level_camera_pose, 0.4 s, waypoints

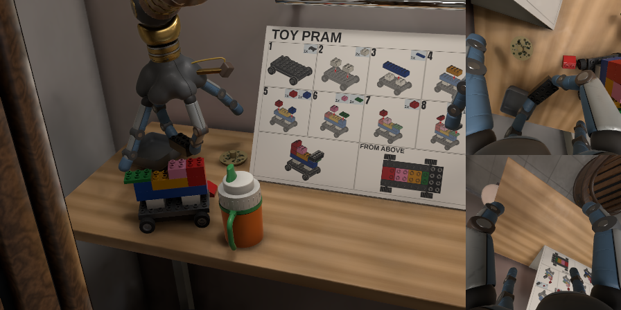R 365 495 880, 0 100 0, -78 0 62, 195, tips 0 -110 179, 109 0 179, 0 109 179, -109 0 179. L -162 633 1228, 5 100 4, 60 0 -80, 57, tips 0 36 178, 135 0 166, 0 -40 178, -133 0 168. Base. Camera 716, -5 48 88, 99 10 0
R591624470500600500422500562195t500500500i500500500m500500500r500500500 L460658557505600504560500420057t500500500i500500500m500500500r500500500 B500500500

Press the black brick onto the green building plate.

L447646541505600502533500405043t500478490i487500508m500531485r503500502
